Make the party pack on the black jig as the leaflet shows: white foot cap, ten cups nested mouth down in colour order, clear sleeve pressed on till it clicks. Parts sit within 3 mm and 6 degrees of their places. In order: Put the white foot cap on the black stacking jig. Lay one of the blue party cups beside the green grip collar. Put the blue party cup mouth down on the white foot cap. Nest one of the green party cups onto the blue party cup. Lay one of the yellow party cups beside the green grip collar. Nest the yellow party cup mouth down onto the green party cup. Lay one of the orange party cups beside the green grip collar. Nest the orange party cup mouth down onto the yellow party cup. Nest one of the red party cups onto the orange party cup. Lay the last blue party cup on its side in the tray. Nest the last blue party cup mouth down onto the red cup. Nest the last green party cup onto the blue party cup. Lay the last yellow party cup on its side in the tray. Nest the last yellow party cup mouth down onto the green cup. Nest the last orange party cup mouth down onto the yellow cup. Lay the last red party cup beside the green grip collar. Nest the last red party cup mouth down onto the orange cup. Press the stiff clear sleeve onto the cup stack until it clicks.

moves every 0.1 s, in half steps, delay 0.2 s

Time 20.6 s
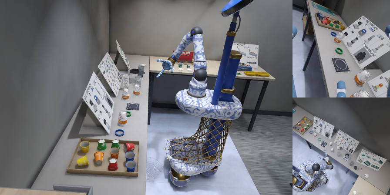C528 R541653674457507410410504543142t500418647i571541647m429541647e604581704

hold
R500494500
R500480500e501482499
R500464500e500464500
R500456500e499456499
R500454500e501456496
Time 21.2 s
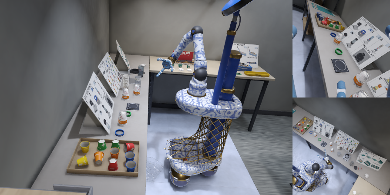C528 R541648674457507410410504543142t500418647i571541647m429541647e604577703

R500458500e500460500
R500472500e499468510
Re499484510
hold
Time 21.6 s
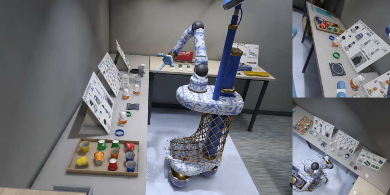C528 R541640674457506410410504543142t500418647i571541647m429541647e604568703

hold
hold
hold
R501500510504502496500t500504500i497498500m503498500
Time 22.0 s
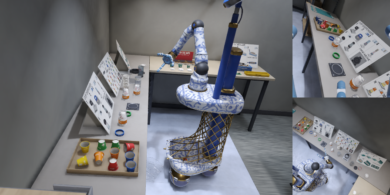C528 R541640674457507410410504543142t500418647i571541647m429541647e604568704

R501504524510504490500t500509500i492495500m508495500
R503508545518510482500t500511500i490494500m510494500
R504512566525514475500t500510500i491495500m509495500
R510514581531518466500t500507500i491495500m509495500
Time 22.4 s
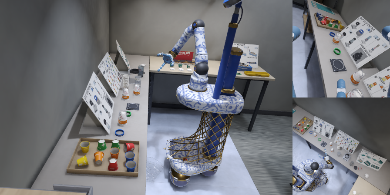C528 R541641679454517413412507547129t500427647i563536647m437536647e606566700

R511514591535522462500t500506500i491495500m509495500
R511512593538526462500t500505500i491495500m509495500
R511512593538526462500t500506500i491495500m509495500
R511512593540526463500t500507500i491495500m509495500
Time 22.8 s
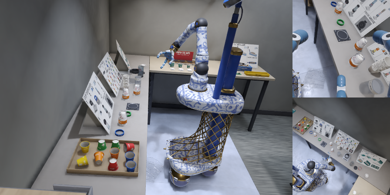C528 R544646702451554432426516566104t500437647i550529647m450529647e608562691

R510512595541528465500t500508500i497498500m503498500
R511512593540528466500t500508500i496498500m504498500
R510512595541528467500t500508500
R511512599544530468500t500502500i491495499m509495499
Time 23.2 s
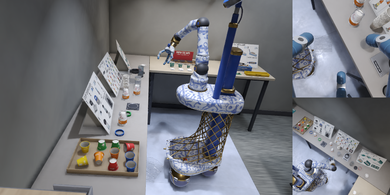C528 R547650723458582461445512583087t500447647i544526647m456526647e609560686

R513510600542532469500t500497500i499499500m501499500
R515510606544532470500t500502500i501500500m499500500
R517512607545532475500
R515512600541528479500
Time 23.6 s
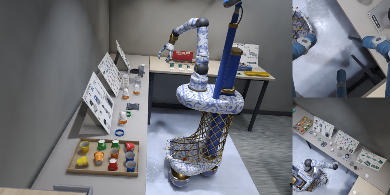C528 R550653747474597497467494594082t500449647i541524647m458524647e607560685

R514510588537524483500
R508508565528518489500
R504506538518510493500
R501504516510506496500
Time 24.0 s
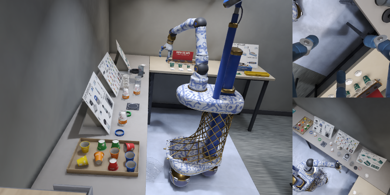C528 R553655764486597522480476595081t500451647i542524647m458524647e604561688

R500502503
R500500500
hold
hold
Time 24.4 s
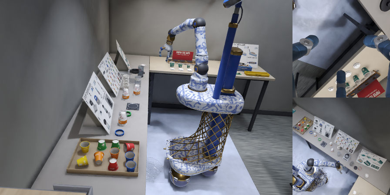C528 R553655766488596525482473595081t500451647i542524647m458524647e603562689

B499497500
B498491501
B497485502
B496479502
B495474503
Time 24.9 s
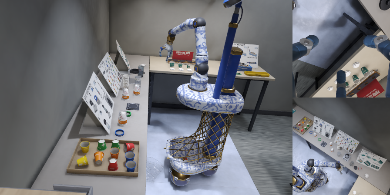C528 R554655769488596525482473595081t500451647i542524647m458524647e604562692

B495468504
B494464504
B492460504
B492457504
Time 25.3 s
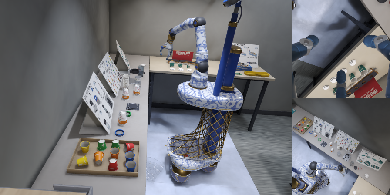C528 R556655782487596525480473594081t500451647i542524647m458524647e607562705

B492454505
B491453505
B491452505
B491452505
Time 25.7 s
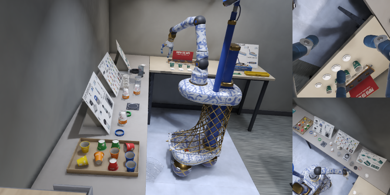C528 R561655803487596524479473594081t500451647i542524647m458524647e612562724

B491453505
B492455505
B493458505
B493462504
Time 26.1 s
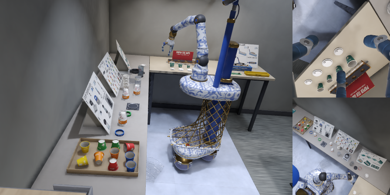C528 R564655819486596524478473594081t500451647i542524647m458524647e616562745

B493466504
B494470504
B496475503
B497482502
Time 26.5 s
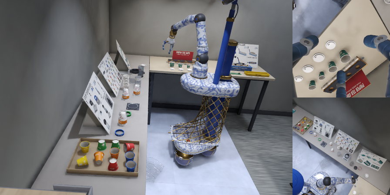C528 R566655834486596524476473593081t500451647i542524647m458524647e619562760

B497487501
B498493500
B502498500
B507499500
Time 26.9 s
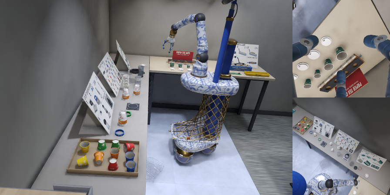C528 R567655840486596524476473593081t500451647i542524647m458524647e621562765

B513498500
B520497500
B526497500
B531496500
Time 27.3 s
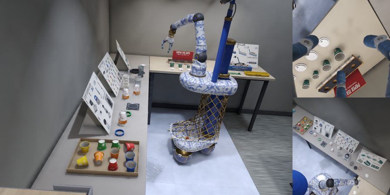C528 R561655841486596524476473593081t500451647i542524647m458524647e615562767

B536494501
B540493501
B543493500
B546493500
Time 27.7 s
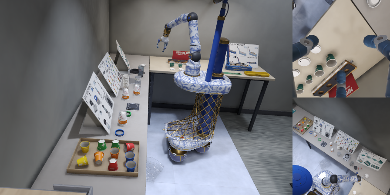C528 R545655843486596524476473593081t500451647i542524647m458524647e600562769

B547493500
B547493500
B546492501
B543493501
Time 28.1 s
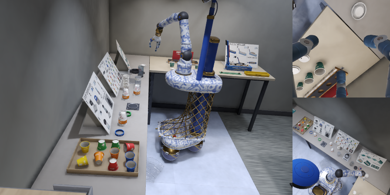C528 R522655847486596524476473593081t500451647i542524647m458524647e579562773

B541494500
B537494500
B532494500
B526496500
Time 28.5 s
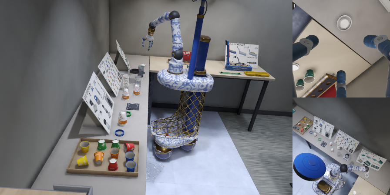C528 R507655850486596524476473593081t500451647i542524647m458524647e561562776

B521497500
B515498500
B508499500
hold
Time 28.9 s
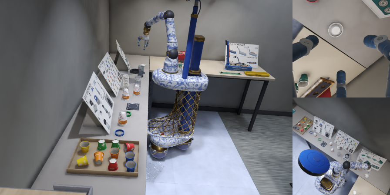C528 R497656852486596524476473593081t500451647i542524647m458524647e552562778

hold
hold
hold
R500510500
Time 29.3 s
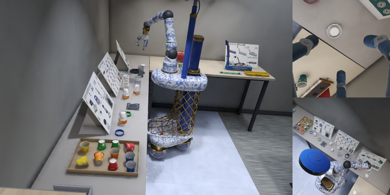C528 R497655851486596524476473593081t500451647i542524647m458524647e551562778

R501524501
R501546504
R503566506500502500500
R503582508
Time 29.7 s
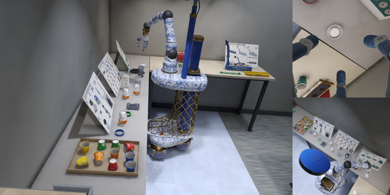C528 R497661852486596524476473593081t500451647i542524647m458524647e550563780

R504592507
R503586506
R503574503
R503552503
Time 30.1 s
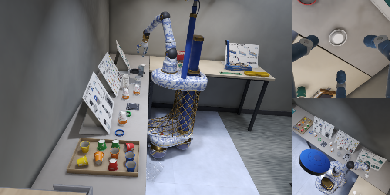C528 R498680853487596524477474594081t500451647i542524647m458524647e544567788

R503530500
R503514500
R500504500500502500500
hold
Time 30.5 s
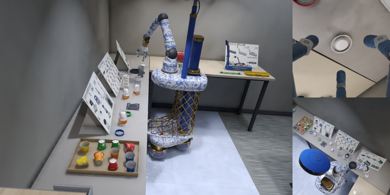C528 R498688854486596524477473594081t500451647i542524647m458524647e541570792

R500498500500500500500
hold
R500500500
R500506506499500499500
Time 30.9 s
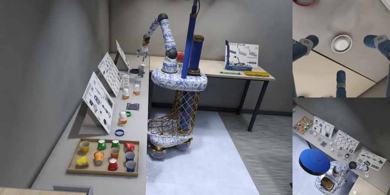C528 R498688854487596524478473594081t500451647i542524647m458524647e541570792

R503514514493500496500
R506528528487500493500
R508542540482500490500
R508552548479500487500
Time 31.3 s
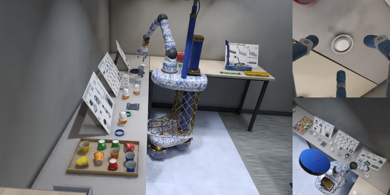C528 R499691857490598519477479595081t500451647i542524647m458524647e540574797

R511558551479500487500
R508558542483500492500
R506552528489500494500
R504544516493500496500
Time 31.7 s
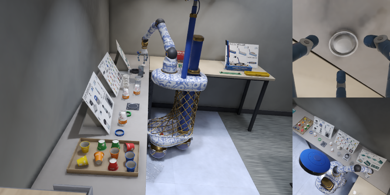C528 R501705867498600502475498597081t500451647i542524647m458524647e536588813

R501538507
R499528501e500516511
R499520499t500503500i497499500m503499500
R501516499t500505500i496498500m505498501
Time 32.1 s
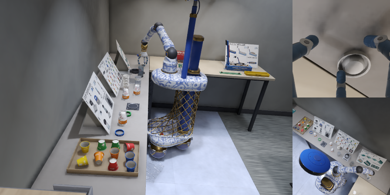C528 R501712869500600500476500597081t500451647i542524647m457524646e534595818

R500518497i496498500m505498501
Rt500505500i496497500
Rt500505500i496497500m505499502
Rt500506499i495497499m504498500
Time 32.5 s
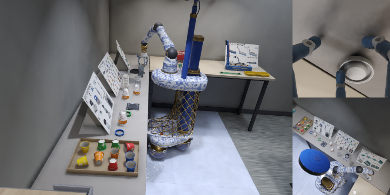C528 R501714868501600501475500597072t500456647i538522647m461522646e533596818

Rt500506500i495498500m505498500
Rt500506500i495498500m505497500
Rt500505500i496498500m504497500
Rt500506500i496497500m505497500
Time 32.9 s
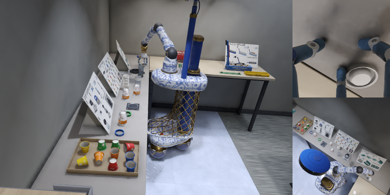C528 R501715868500600500476500597059t500464647i532519647m466520647e534596818

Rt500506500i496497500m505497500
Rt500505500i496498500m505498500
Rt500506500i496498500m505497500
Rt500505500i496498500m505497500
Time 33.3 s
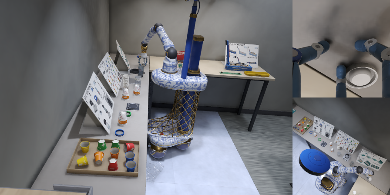C528 R501715868500600500476500597045t500472647i527516647m473516647e534596818

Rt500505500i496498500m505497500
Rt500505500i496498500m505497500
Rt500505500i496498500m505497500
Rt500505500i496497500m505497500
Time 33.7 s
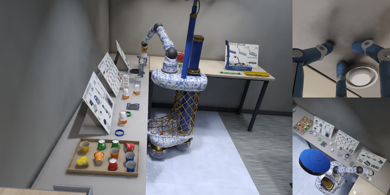C528 R501715868500600500476500597032t500479647i523513647m478512647e534596818

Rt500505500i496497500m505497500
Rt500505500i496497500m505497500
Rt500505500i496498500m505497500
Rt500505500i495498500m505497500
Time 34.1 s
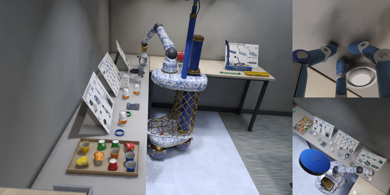C528 R501715868500600500476500597021t500484647i518510647m484509647e534596818

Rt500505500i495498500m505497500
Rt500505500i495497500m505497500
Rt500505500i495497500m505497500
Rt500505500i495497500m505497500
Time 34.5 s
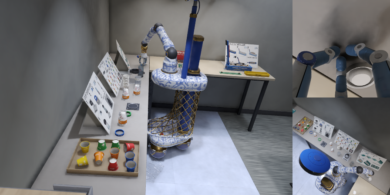C528 R501715868500600500476500597007t500492647i512507647m490506647e534596818

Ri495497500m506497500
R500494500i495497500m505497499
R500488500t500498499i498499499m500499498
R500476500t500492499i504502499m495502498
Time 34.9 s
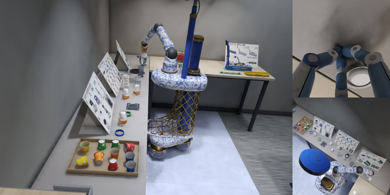C528 R501714868500600500476500597000t500494648i508505648m493505649e534596818

R500464503t500487499i509505499m490506498
R501460504t500484500i514508500m486508500
R501466507t500483500i516509500m484509500
R503478511t500483500i516509500m484509500
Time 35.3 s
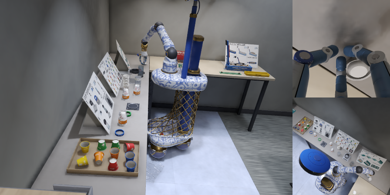C528 R502707869500600500475500597021t500480647i515509646m485509646e536592816

R504490513t500483500i516509500m484509500
R503498514t500483500i516509500m484510500
R504500516t500487500i513507500m487508500
R504500516
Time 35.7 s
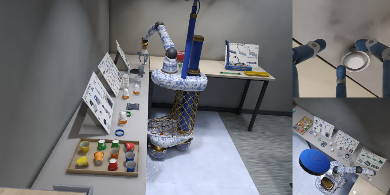C528 R502704872500600500475500597065t500458647i535520647m465520647e536592817

R503500514
R503498514
R503500514
R504500516
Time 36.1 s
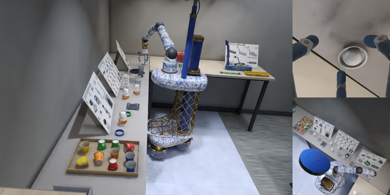C528 R503704875500600500475500597082t500451647i542524647m457525646e537594818

R504500516
R504498516
R503498514
R503500514
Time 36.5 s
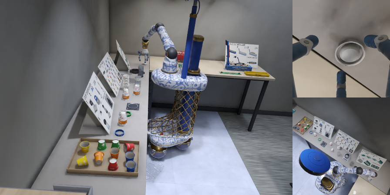C528 R504704878500600500475500597082t500451647i543524647m457525646e537596820

R504500516
R504498516
R503498514
R503500514
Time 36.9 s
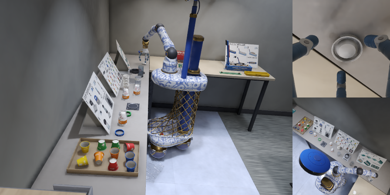C528 R504704882500600500475500597082t500451647i543524647m457525646e538598821

R503500514
R504500513
R503498511
R503498508
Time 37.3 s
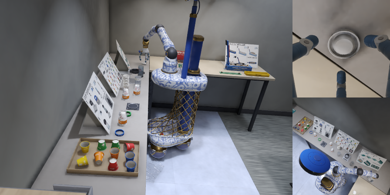C528 R505704885500600500475500597082t500451647i543524647m457525646e538600823

R500500506
R500500503
hold
hold
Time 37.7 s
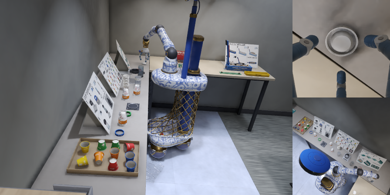C528 R505704886500600500475500597082t500451647i543524647m457525646e538601823

R500504500
R500512500
R497520500
R497526500
R497530500
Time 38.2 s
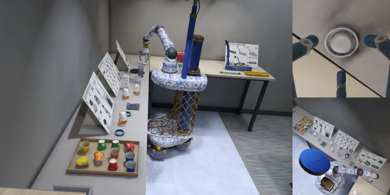C528 R505707886500600500475500597082t500451647i543524647m457525646e538602824

R499530501501500499500
R499524501
R499518499t500503500i497499500m502498500
R499510499t500505500i495498500m504497500
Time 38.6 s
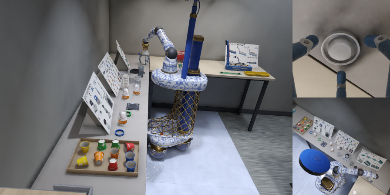C528 R505713887500600500476500597082t500451647i543524647m457525646e536606825

R500506500t500505500
Rt500505500i496497500m504498500
Rt500505500i496497500m504498500
Rt500506500i496497500m504498500
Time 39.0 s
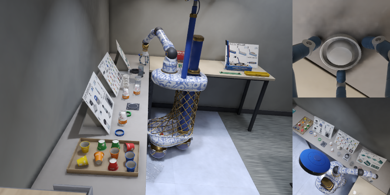C528 R505715886500600500476500597072t500457647i538522647m461522646e536607826

Rt500506500i496498500m504498500
Rt500501500i499500500m501500500
Rt500503499i496498499m504497499
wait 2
R500494500
R500486500
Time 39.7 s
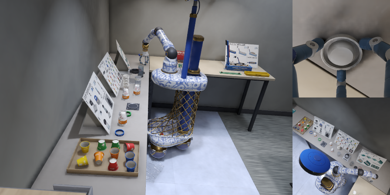C528 R505715886500600500475500597065t500461647i535520646m464521646e536607826

R501472499
R500458494500498500500
R500446480497492497500
R499440462496484493500
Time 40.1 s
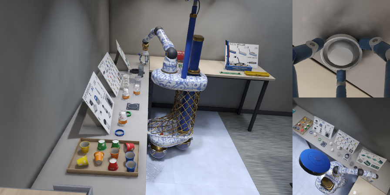C528 R505709886500600501475499597065t500461647i535520646m464521646e537603824

R497444435494472489500e503444463
R497452412490462484500
R500456398489456483500
R500460387489454480500
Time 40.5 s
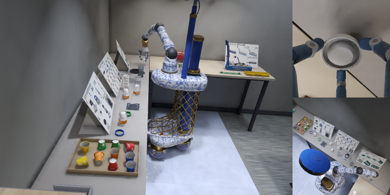C528 R505697873508600497456506590065t500461647i535520646m464521646e537591816

R503462384487452479500
R506462384486452480500
R507460385487452482500
R506458384487452482500
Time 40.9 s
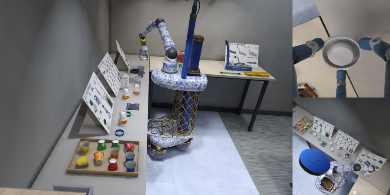C528 R506688847522597495429520567065t500461647i535520646m464521646e536578802

R506460381487452482500e510462442
R506462384487452482500
R506462384489450480500
R504462383490450482500
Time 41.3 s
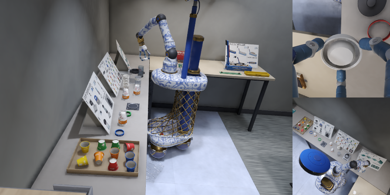C528 R508680825534594499414532540065t500461647i535520646m464521646e538569788

R506466384490450482500
R506468384492448483500
R506474384490448484500
R506478387492448486500
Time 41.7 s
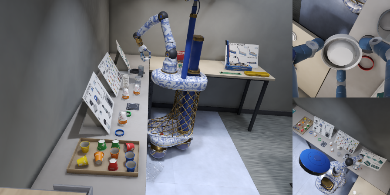C528 R509672800545589509411545503065t500461647i535520646m464521646e541563773

R507482391493448487500
R507488391493446490500
R509494393493446490500
R510498394492446492500
